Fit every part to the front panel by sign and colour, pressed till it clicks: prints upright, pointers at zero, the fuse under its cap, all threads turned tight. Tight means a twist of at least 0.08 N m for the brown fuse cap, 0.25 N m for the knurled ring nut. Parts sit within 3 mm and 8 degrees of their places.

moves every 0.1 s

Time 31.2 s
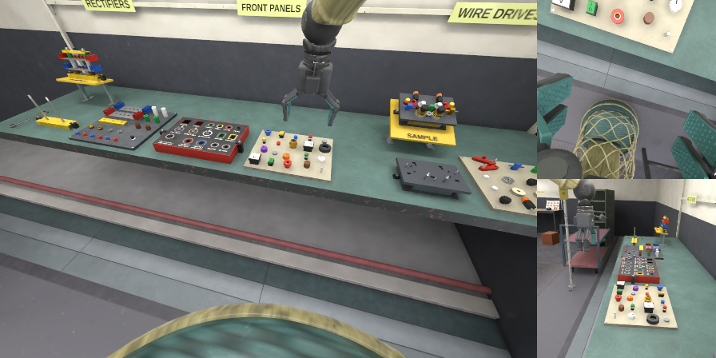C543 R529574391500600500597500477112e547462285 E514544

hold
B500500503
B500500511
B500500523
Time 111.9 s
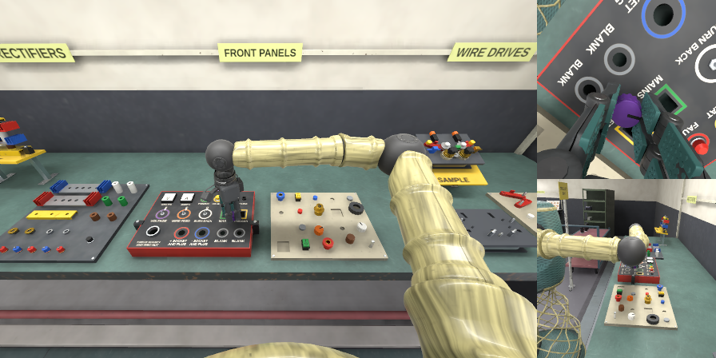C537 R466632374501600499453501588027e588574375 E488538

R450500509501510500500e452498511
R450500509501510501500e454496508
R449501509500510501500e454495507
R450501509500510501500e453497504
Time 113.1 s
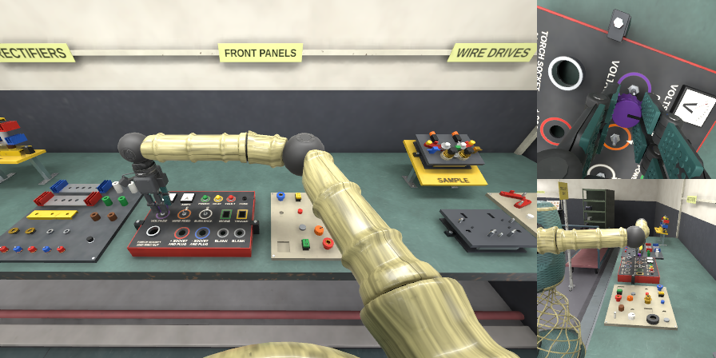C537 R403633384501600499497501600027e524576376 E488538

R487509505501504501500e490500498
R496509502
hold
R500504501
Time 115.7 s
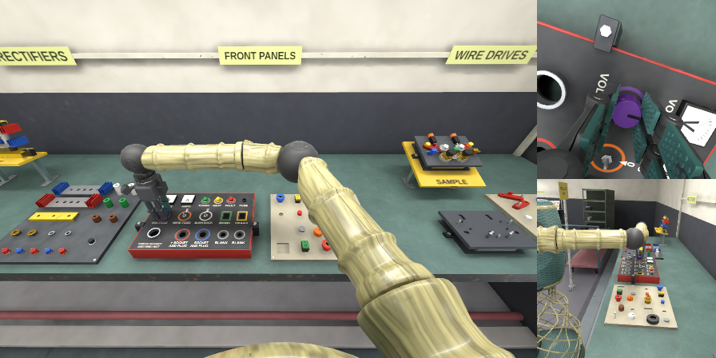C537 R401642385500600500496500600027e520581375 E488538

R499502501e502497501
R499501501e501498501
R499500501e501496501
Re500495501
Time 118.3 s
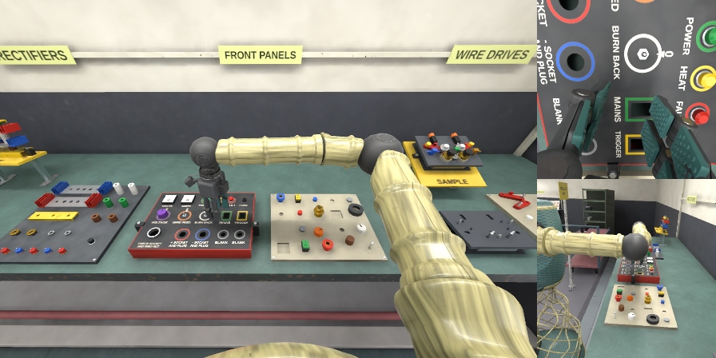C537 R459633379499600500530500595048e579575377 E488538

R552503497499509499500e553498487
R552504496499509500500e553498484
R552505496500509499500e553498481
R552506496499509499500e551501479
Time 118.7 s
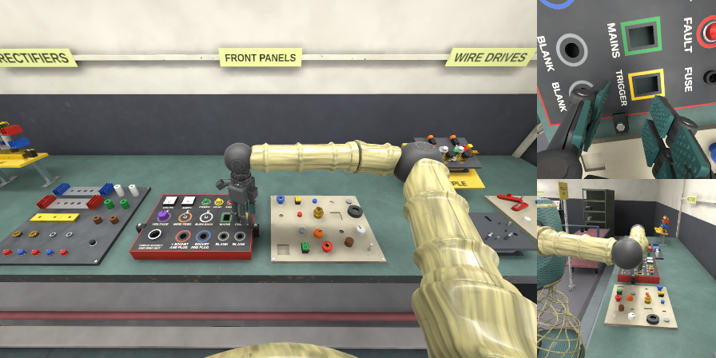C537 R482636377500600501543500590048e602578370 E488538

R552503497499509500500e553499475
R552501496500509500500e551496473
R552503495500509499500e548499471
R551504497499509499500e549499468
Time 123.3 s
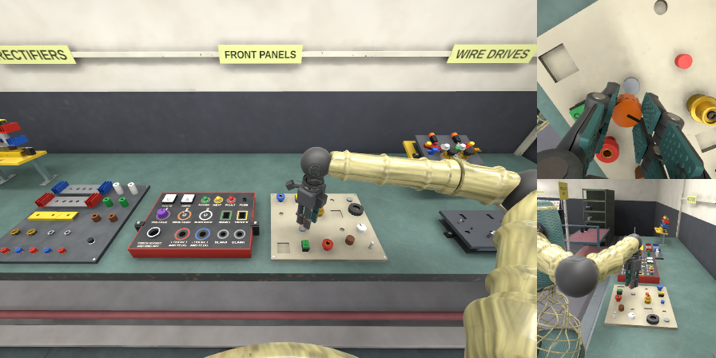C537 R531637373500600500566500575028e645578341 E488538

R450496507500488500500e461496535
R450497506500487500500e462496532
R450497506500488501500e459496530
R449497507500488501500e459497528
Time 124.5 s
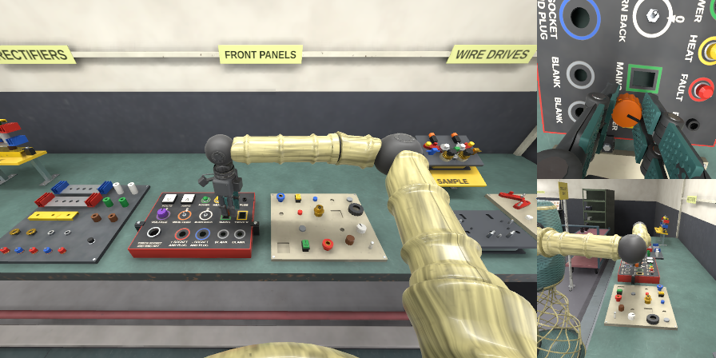C537 R464632380501600499516500599028e584575376 E488538

R450496507500488501500e454493509
R450498506500487500500e452497507
R449497507501487501500e452495505
R450502506501488501500e453497502
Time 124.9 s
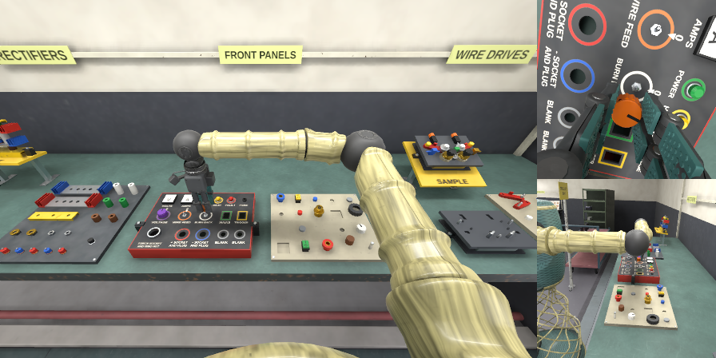C537 R442630382501600499497501600028e561575379 E488538

R451501507501488501500e455495501
R457508506500488500500e460501499
R465513505500489500500e468502499
R480520503500492501500e484506499
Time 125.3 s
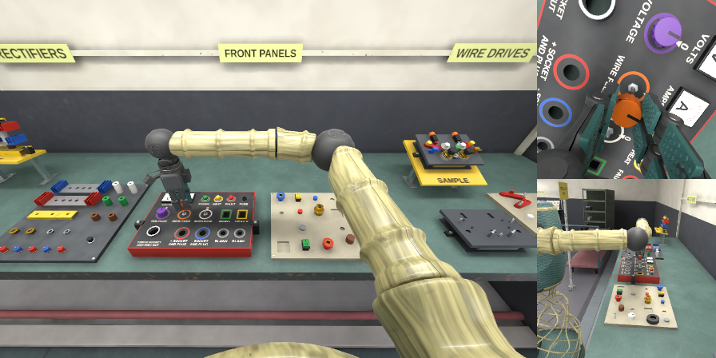C537 R423631384501600499479501598028e542575379 E488538

R492516504501495501500e496503501
R499512501
hold
hold
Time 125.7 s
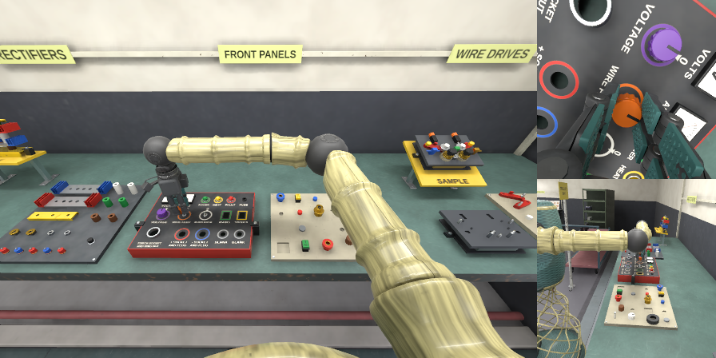C537 R421636384500600500475500597028e540577378 E488538

hold
hold
R500503501
R501503501
hold
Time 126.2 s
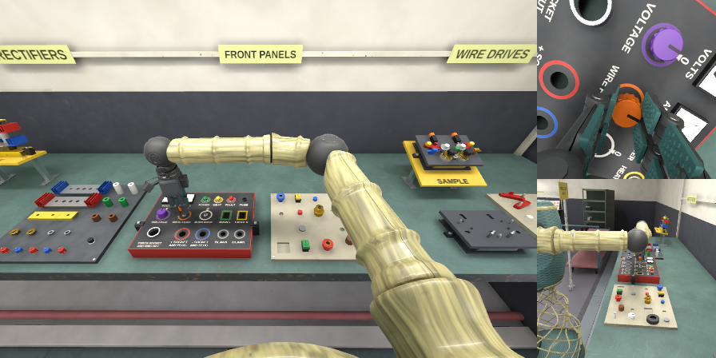C537 R421636384500600500475500597028e541577379 E488538

hold
hold
R499503501500501500500
R499506501500502500500
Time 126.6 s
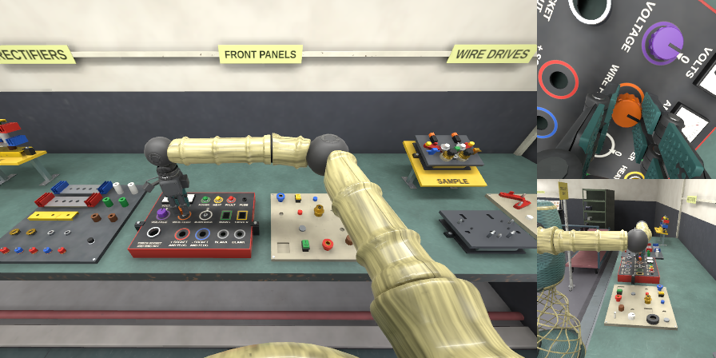C537 R421636384500600500476500597028e541577379 E488538

R500509501
R500511501
R499508501
R499504501
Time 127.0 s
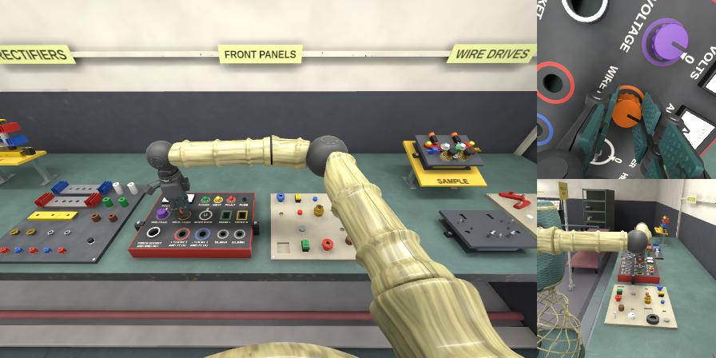C537 R421639384500600500476500597028e541578379 E488538

hold
hold
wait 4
R499507500
R499512500
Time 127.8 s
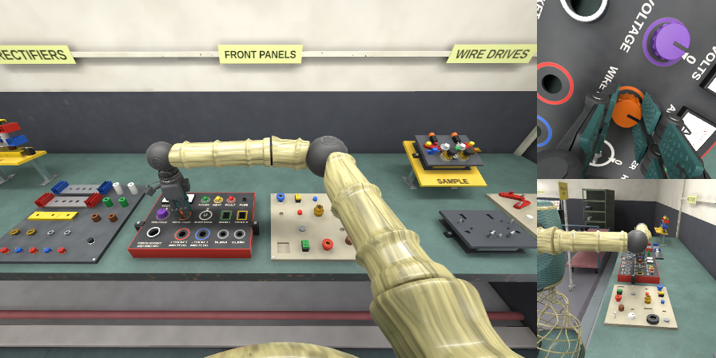C537 R421640384500600500477500597028e540579379 E488538

R499515501e501507500
R499517501e502510500
R499518501e503508500
Re502505500
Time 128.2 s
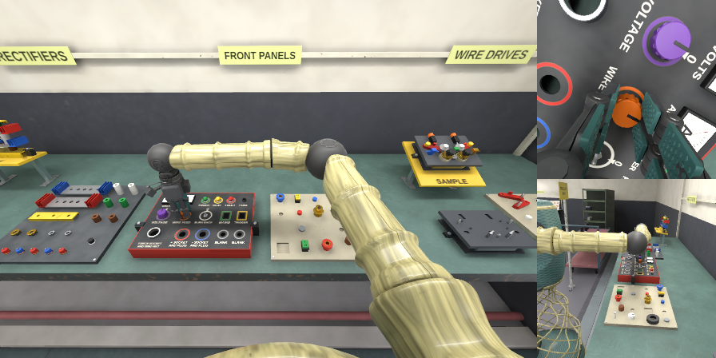C537 R421641385500600501477499597028e540581379 E488538

hold
hold
R499511501
R499504500
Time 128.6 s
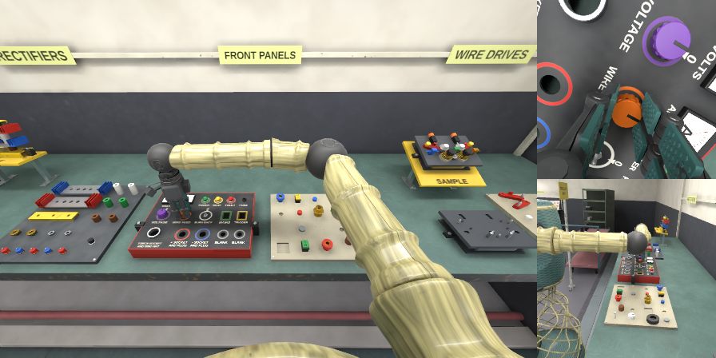C537 R421641385500600500477500597028e540580379 E488538

R499502500
R498500500
hold
R498500500499500500500
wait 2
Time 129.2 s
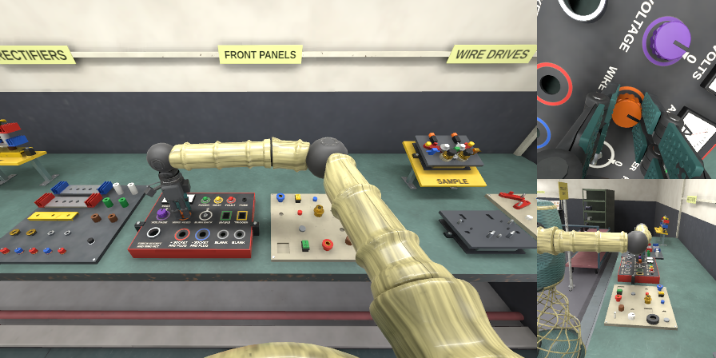C537 R421641384500600500477500597028e541580378 E488538

R499500500499500500512
hold
hold
R499502502
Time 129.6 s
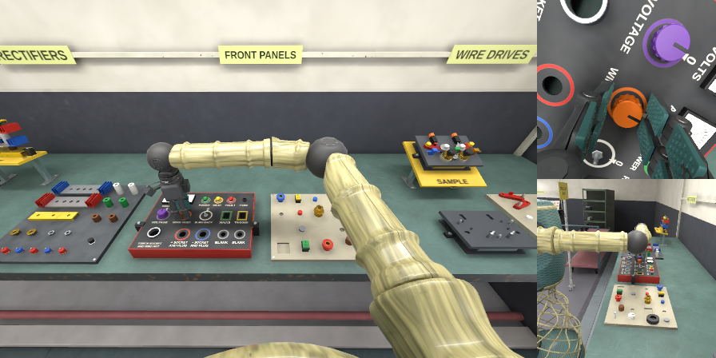C537 R421641384500600500477500597040e541580379 E488538

hold
hold
hold
R500494501
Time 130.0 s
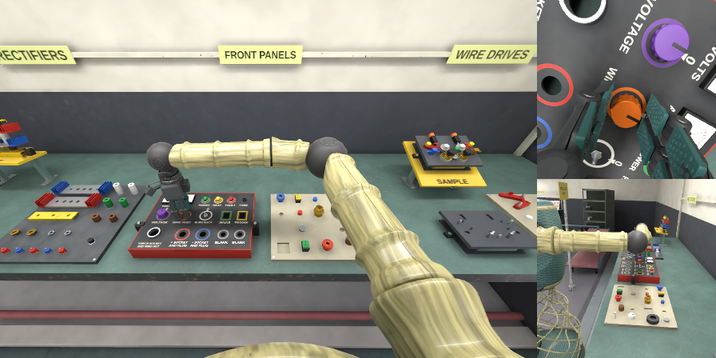C537 R421640384500600499477501597040e540580379 E488538

R503486500e505491501
R514483500e518489501
R528485499e531488502
R543491499500499500500e544492501
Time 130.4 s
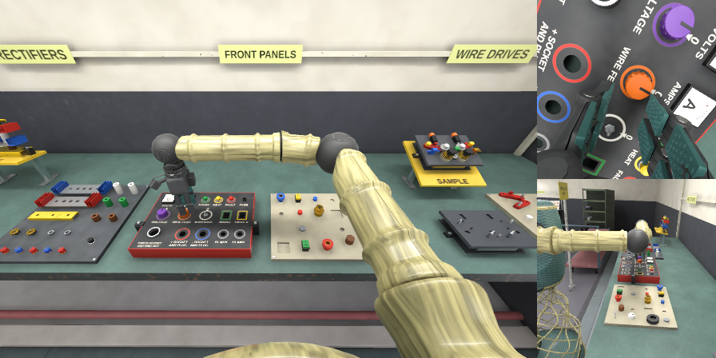C537 R430633384500600500477500597040e547577379 E488538

R551497499500499500509e553493500
R555504497e556499497
R555503498e557496494
R555507497e555502492
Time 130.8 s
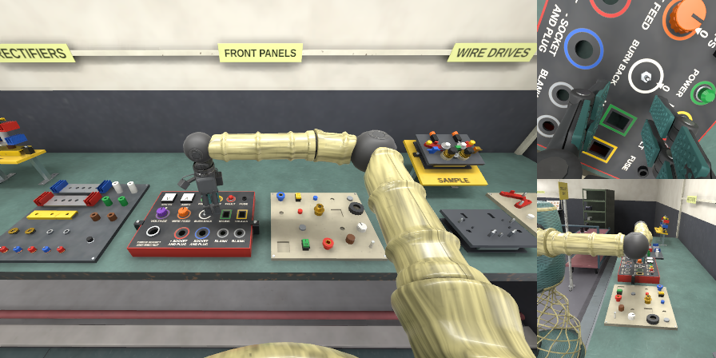C537 R454631382499600501476499597049e571573378 E488538

R555503499e556498489
R555504498e556497487
R555507497499499499500e555501484
R555504498e555498481
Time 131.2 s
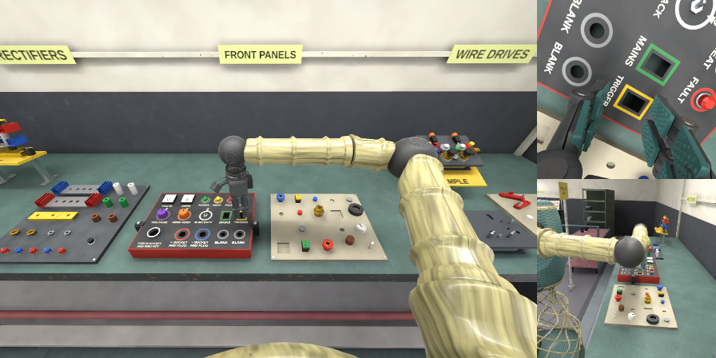C537 R478634381499600500475500597049e595576373 E488538

R555506497e555499478
R555503498e554497475
R555504498
R554504498e551499470
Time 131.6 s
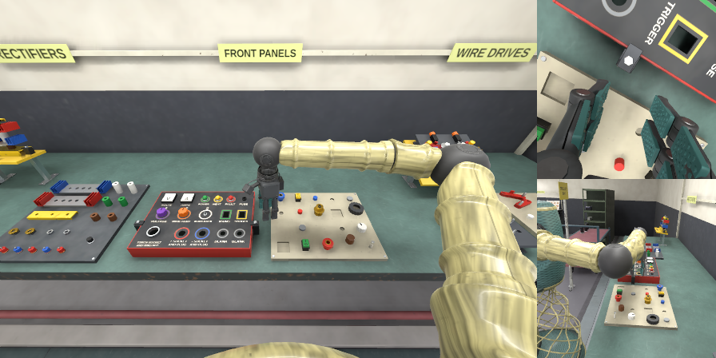C537 R503634380500600500475500597049e618575362 E488538

R554504498500499499500e551501467
R554505498e548501465
R554504498e549500461
R554504498e546500459
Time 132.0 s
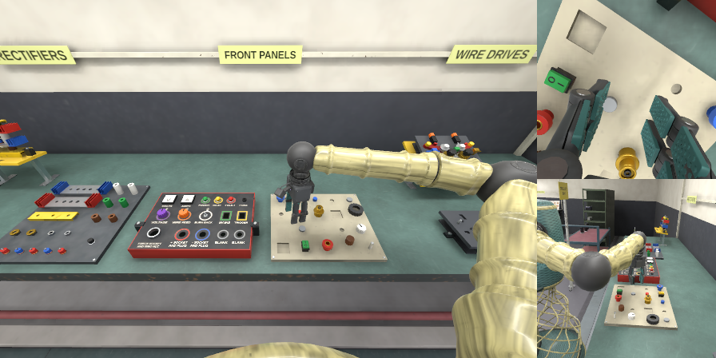C537 R527636379500600501474499597049e639578347 E488538

R554505497e545501456
R554504498e542499454
R554504497499499500500e539498452
R554504498e537500451
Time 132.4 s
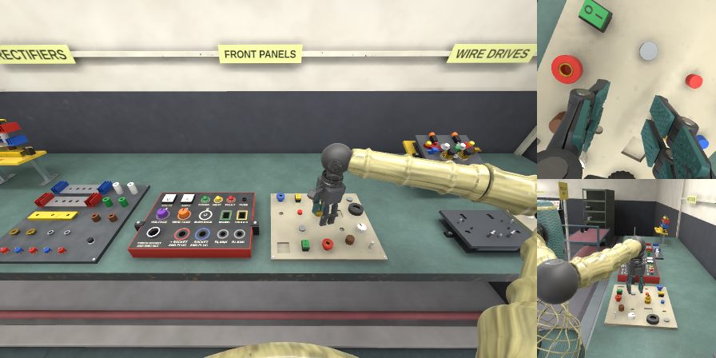C537 R551637377499600500474500596049e657578328 E488538

R554505498e533501450
R554505497500500499500
R552505497
R546506498
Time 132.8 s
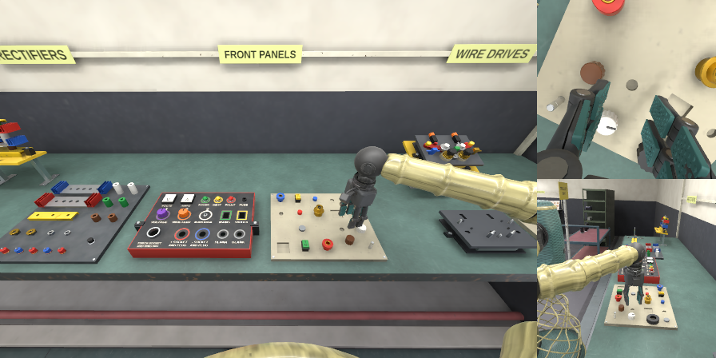C537 R575639376499600500473500596049e670578308 E488538

R538507499500499499500
R525508500
R514509500
R506507501
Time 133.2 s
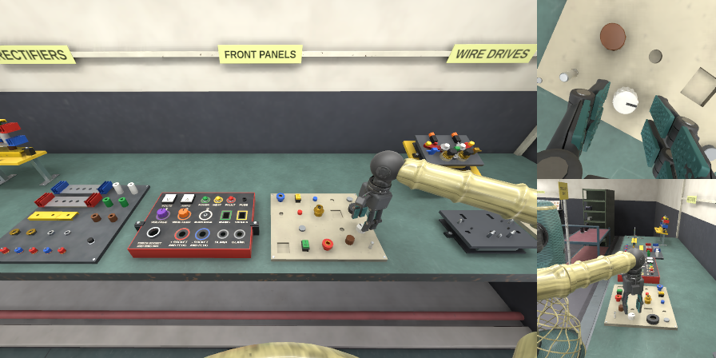C537 R585642375500600500473500596049e674579298 E488538

hold
hold
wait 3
R499500501
hold
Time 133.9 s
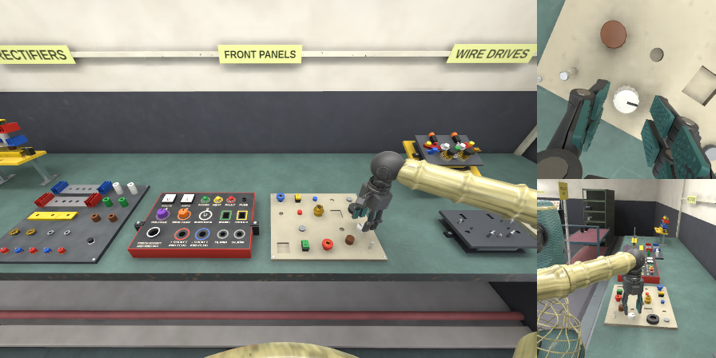C537 R585642375500600500473500596049e674579298 E488538

hold
hold
R499508501
R499515501
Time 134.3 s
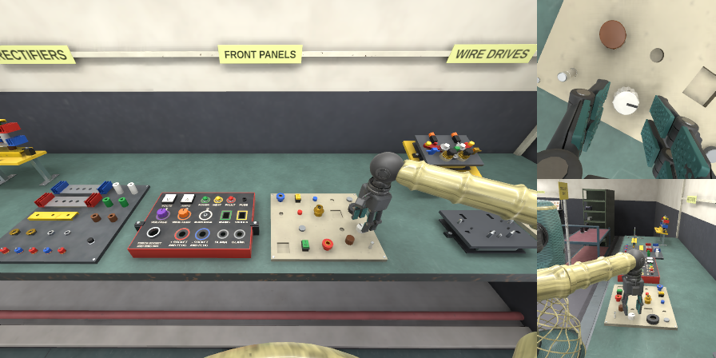C537 R585644375500600500473500596049e674579298 E488538

R499517501
R499516500
R500513500
R500509501
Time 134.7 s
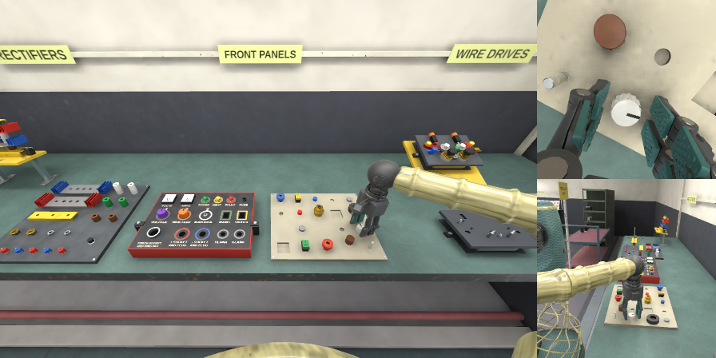C537 R585650375500600500473500596049e674579298 E488538

hold
hold
R499501500500500500460
R499501500500500500460
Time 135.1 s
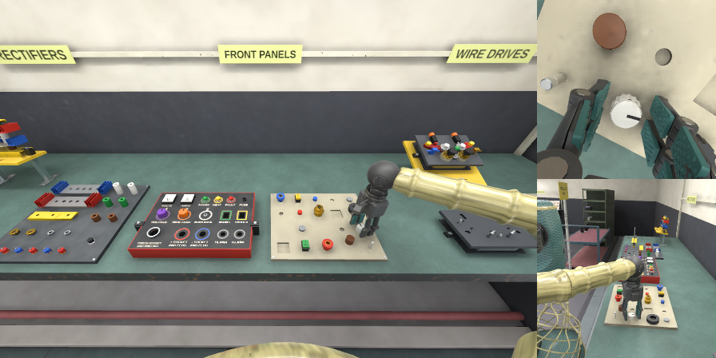C537 R585650375500600500473500596044e674580298 E488538

R499501501500500500460
R499501501500500500465
hold
hold
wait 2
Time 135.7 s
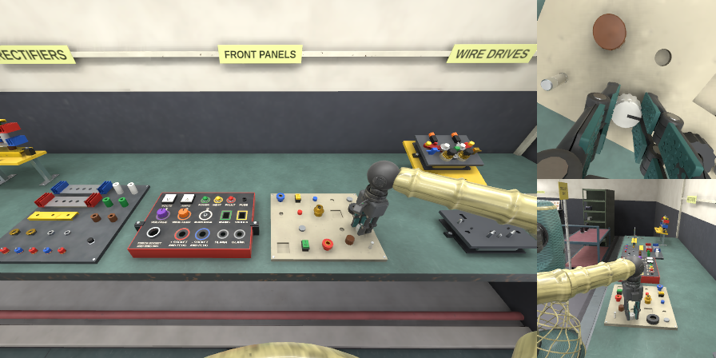C537 R585650375500600500473500596027e674580298 E488538

R498494501
R495487501
R483483502499501500500
R469483503
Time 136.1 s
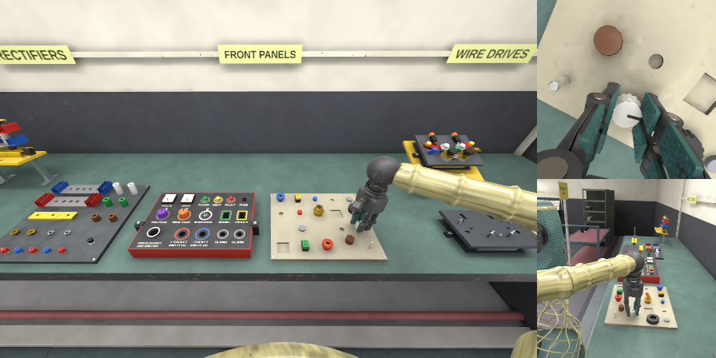C537 R582645375500600500473500596027e673579301 E488538

R457486505500502499500
R450492505500503500500
R448495505500503500500
R448496505500503500500e477504539
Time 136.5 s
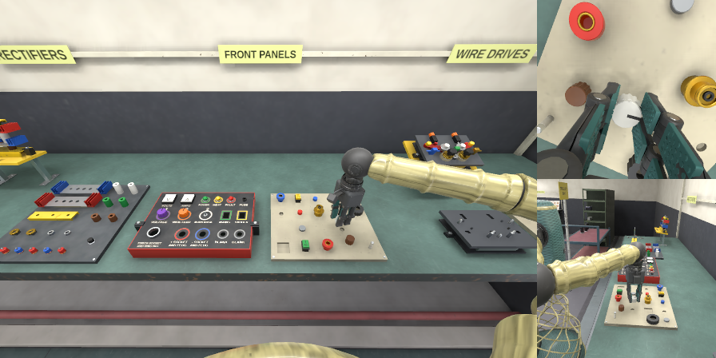C537 R561640377501600500477500597027e664576318 E488538

R447496504500502501500e475507538
R447497504500502501500e471502538
R447496505500503500500e470498538
R447497505500503500500
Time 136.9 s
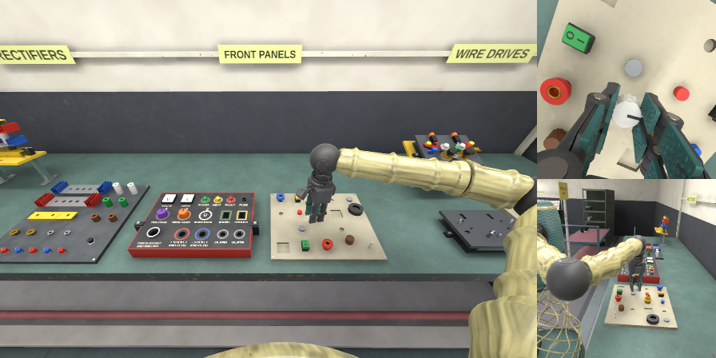C537 R538638378501600500481500598027e649578337 E488538

R448497505500503501500
R448496504500503501500e464496533
R447496504500502500500e460497533
R447497505500502500500e459497531
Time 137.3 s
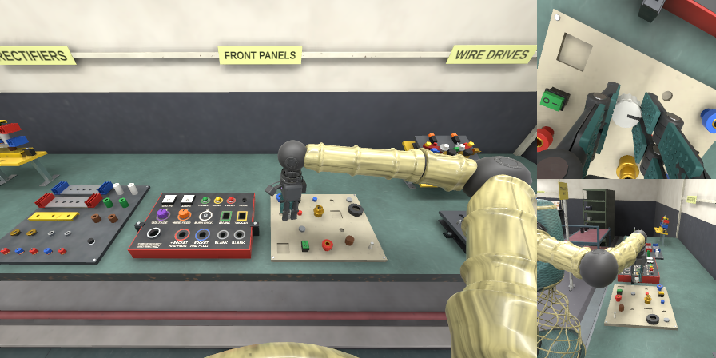C537 R515636380501600500485500599027e631577354 E488538

R447497505500503500500e457496529
R448495505500503501500e456493526
R448496504500502501500e457494523
R448497504500502501500e455496522
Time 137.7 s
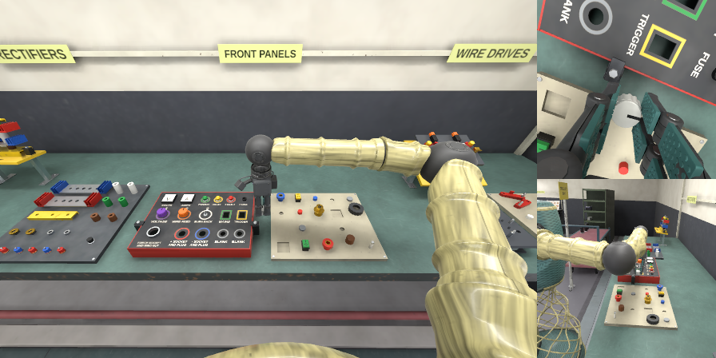C537 R492632381500600499489501599027e610574366 E488538

R447496505501503500500e454494520
R447496505501503500500e452494518
R447498504500503500500e454496515
R448496506500503501500e452495513
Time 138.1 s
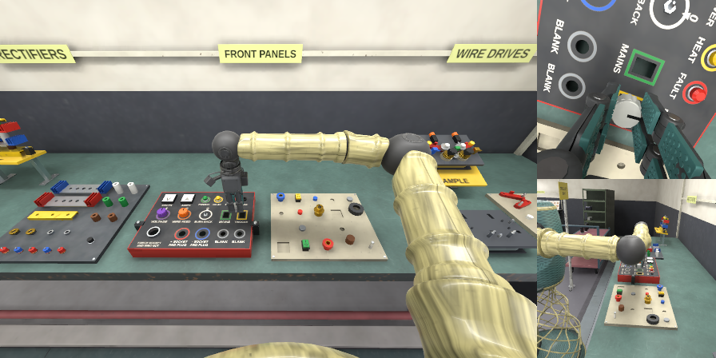C537 R469630383501600499493501600027e588573375 E488538

R448499505500502501500e451497511
R448500505501502501500e454493508
R454507503501503500500e459499506
R464511504501503500500e467503503
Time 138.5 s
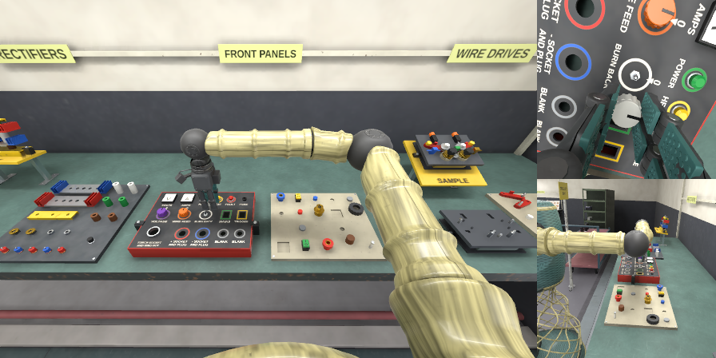C537 R447631384501600499497501600027e566575379 E488538

R479514504
R492517502500501501500
R498509502
hold
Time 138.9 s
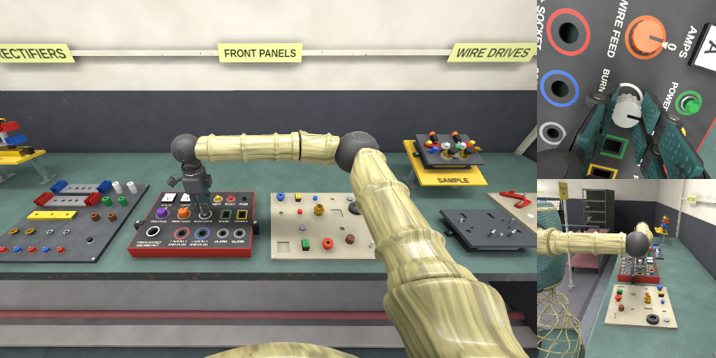C537 R441634385500600500499500600027e560575379 E488538

hold
hold
R500502501
hold
R501503501
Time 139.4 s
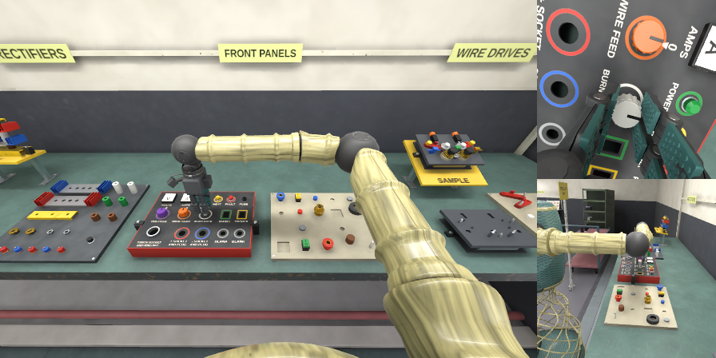C537 R441635385500600500499500600027e560576379 E488538

hold
R500502501
hold
hold
R499503500
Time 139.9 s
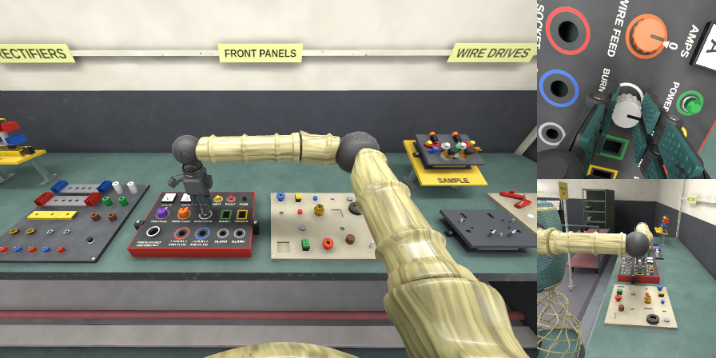C537 R441635385500600500499500600027e561576379 E488538

R499506500
R499510501
R500511501
R500509501
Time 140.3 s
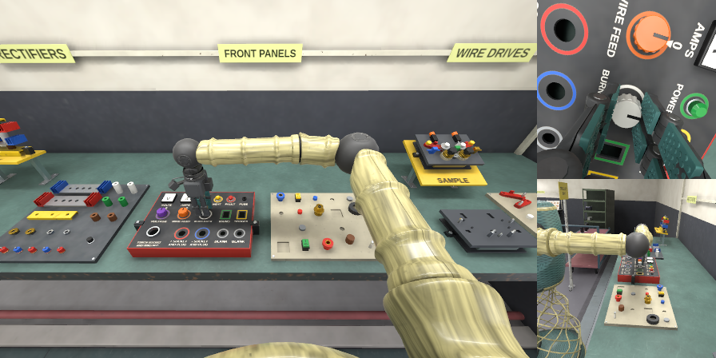C537 R441638384500600500499500600027e561576379 E488538

hold
hold
hold
hold
R499507501
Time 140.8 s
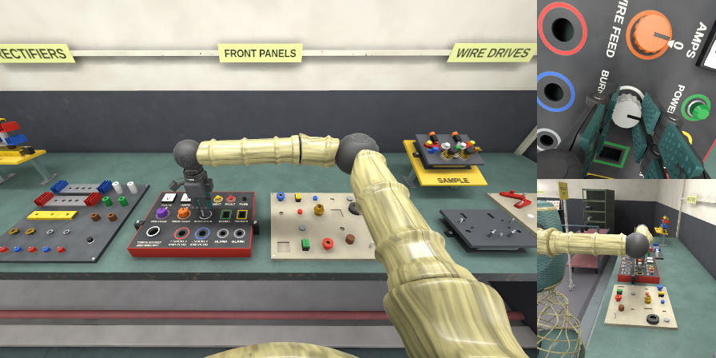C537 R441638385500600500499500600027e561577379 E488538

R499512501e502504500
R499514501e501505500
R499518501e502506500
R499519501
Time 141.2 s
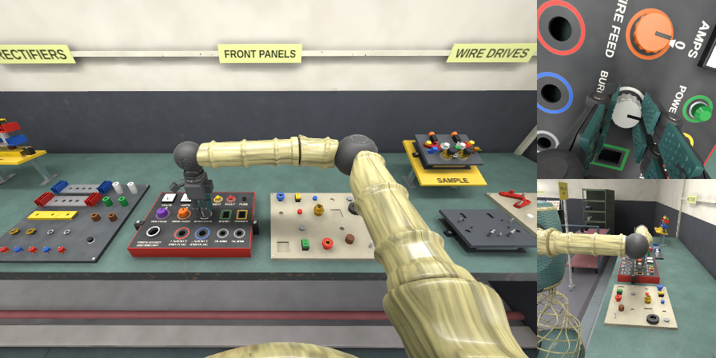C537 R441639385500600500499500600027e560578380 E488538

hold
hold
R499511501
R499505501
